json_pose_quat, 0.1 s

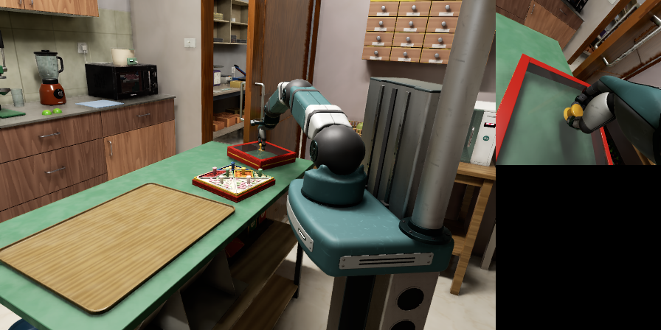R 81 -803 72, -2 -7 -100, 3 -100 7, 16, tips 15 30 124, 21 62 125, 4 61 124. Base. Camera 354 680 519, -13 -93 -34, -99 12 4
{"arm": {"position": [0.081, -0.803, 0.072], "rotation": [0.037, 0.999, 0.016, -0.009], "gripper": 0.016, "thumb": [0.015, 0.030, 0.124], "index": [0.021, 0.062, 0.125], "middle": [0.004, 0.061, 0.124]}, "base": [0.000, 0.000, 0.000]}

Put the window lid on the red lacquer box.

{"arm": {"position": [0.081, -0.802, 0.086], "rotation": [0.031, 0.999, -0.007, 0.012], "gripper": 0.001, "thumb": [0.017, 0.037, 0.123], "index": [0.021, 0.055, 0.123], "middle": [0.004, 0.061, 0.123]}}
